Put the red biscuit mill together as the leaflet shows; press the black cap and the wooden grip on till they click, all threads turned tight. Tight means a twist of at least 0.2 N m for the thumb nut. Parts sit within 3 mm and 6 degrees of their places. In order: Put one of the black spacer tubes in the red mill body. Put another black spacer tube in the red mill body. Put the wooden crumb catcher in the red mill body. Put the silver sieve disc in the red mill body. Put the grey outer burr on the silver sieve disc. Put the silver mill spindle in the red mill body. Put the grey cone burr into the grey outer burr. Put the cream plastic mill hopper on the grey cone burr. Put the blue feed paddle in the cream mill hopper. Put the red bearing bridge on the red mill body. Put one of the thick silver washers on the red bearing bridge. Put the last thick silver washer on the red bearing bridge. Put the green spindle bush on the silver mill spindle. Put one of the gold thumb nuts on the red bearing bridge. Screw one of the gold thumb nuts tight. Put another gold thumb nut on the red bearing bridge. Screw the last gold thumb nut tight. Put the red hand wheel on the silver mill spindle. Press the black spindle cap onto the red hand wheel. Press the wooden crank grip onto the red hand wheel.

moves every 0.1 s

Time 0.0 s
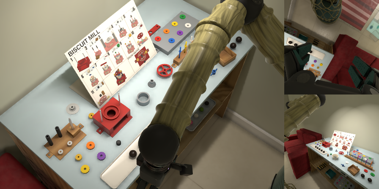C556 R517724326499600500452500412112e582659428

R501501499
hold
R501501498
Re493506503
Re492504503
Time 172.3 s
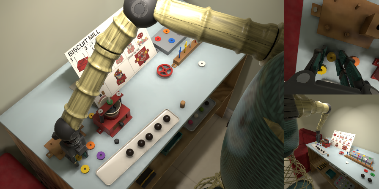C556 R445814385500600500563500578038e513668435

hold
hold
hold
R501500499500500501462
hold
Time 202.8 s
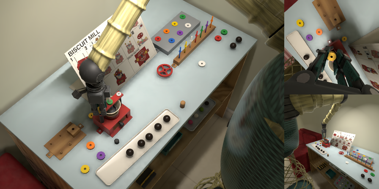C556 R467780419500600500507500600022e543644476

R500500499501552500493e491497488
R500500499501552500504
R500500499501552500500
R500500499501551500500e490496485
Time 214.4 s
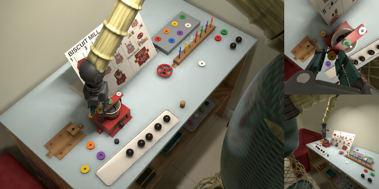C556 R467780420500600500600500498034e539631462

R501500498500448500500
R500501498500449501500
R500501498500449501500e503532523
R501501499500448500500
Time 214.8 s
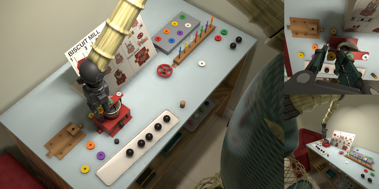C556 R467779420500600500579500562034e542639472

R501501499500448500500e502531519
R500500498500449500500
R501501498500449500500e502528515
R501501498500448501500
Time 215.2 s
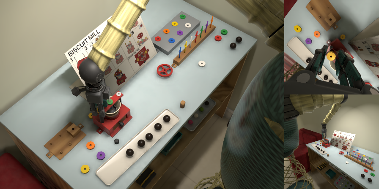C556 R467779420500600500513500599034e544646478

R501501498500448501500e502527513
R501500499500456500496
R501501498500492500500
R500501498500530500483e494506496
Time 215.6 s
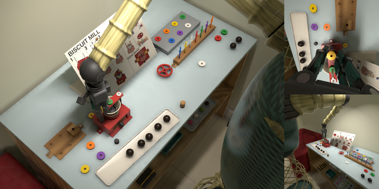C556 R467780420500600500454500589030e545650481

R500500498500548500500
R499500499501552500500e492499491
R500499499501553500500
R500499499501553500492e492496489
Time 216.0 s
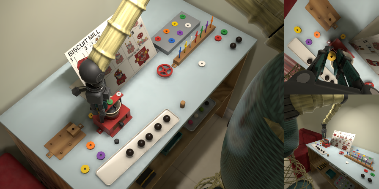C556 R467780419500600499526501597023e543645477

R500499499501553500500
R500499500501554500500e491497488
R500499499501553500500
R500499499501553500500
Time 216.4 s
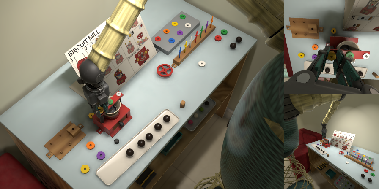C556 R467780419500600500580500560023e541638470

R500499499501554500500e490496484
R500499499501553500500
R500499499500553500500
R500499499500549500500
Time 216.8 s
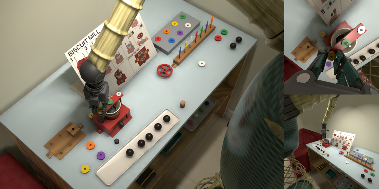C556 R467780419500600499597500476023e538630461

R500499499501531500500
R500499499501513500500
hold
R500499500500501500504
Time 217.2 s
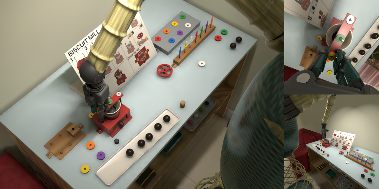C556 R467780419500600500587500450022e537627455

R500499500500500500511
hold
hold
R500501498
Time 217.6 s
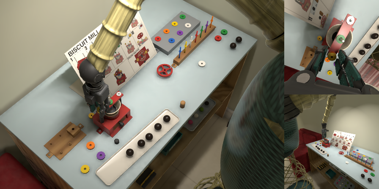C556 R467779420500600500587500450034e537627456

R500499498
R501488498
R500477499e507503514
R498478501500497500500
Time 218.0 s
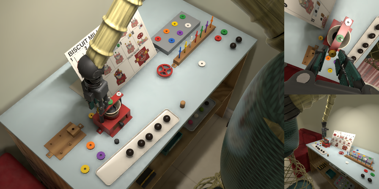C556 R467773420500600500587500451034e539624457

R496486503500493500503
R494494504500488500500
R494498503500483500500
R496501502500481500500
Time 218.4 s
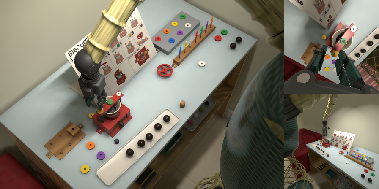C556 R464770422501600500595499470037e542625461

R496501503500481500503
R496501503501481500500
R495502503500480501500
R494502504500480501500e498529518
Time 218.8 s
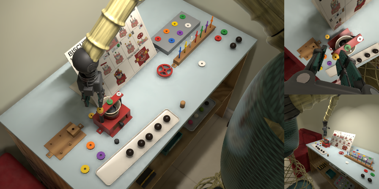C556 R462771424500600500600500499040e542629466

R494502505500481500503e497529517
R494503505500481500500e496528514
R494503504500481500500e496527512
R494502503501481501500e496526511
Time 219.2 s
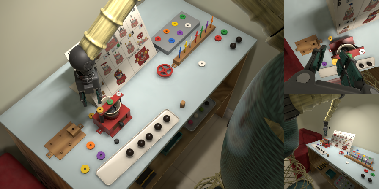C556 R459772427500600500596500527043e543635471

R494503504501481501503
R494503504500481500500
R494503505500481500500
R494503505500481500500
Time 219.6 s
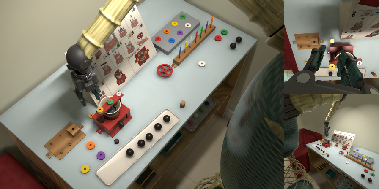C556 R456773429500600500584500554046e543640474

R495503504500481500503
R495503503500481501500
R495504503500481501500e496526508
R495504503500481500500e495527507
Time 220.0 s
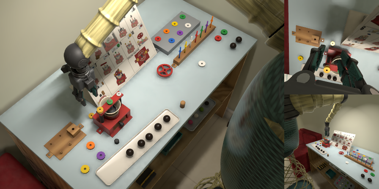C556 R454774431500600500565500576049e544645477

R496505503501481500503e495527506
R497505502501481500500e495526505
R496507502500482501500e494524503
R495515503500489501500e491528501
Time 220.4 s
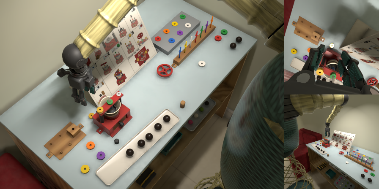C556 R452776433500600500544500590052e543650479

R496526504500496500500
R497537502
R499543500
R501541498e486540495
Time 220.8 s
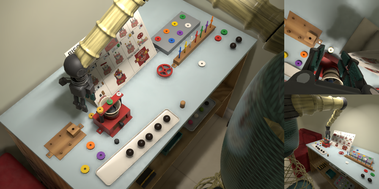C556 R450791434501600500541500591052e539660478

R501533498e489536496
R501519499e492528497
R501506499
R501500498
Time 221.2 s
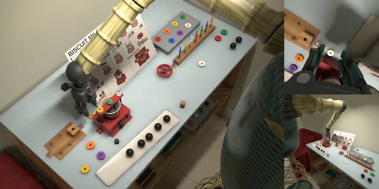C556 R450800434500600500541500591052e537666477

hold
R500502498500500500494
R500509499
R501517499501500500488
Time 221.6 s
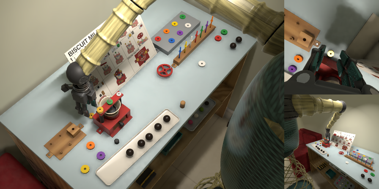C556 R450801434500600500541500591046e537667477

R501522498
R500524498
R501524499e494533497
R501520499
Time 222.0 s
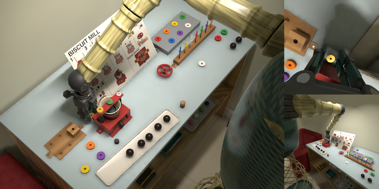C556 R450812434501600500541500591038e534674475

R501511500
hold
hold
hold
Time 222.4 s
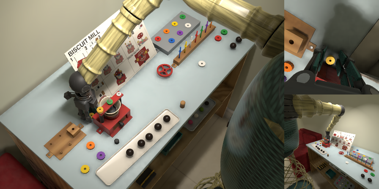C556 R451814434500600500541500591038e534676475

R500500499500500500462
hold
hold
hold
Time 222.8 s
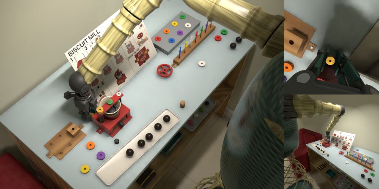C556 R450814434500600500541500591025e534676475

R501498498
R501486498
R500471499
R500456499e507485506
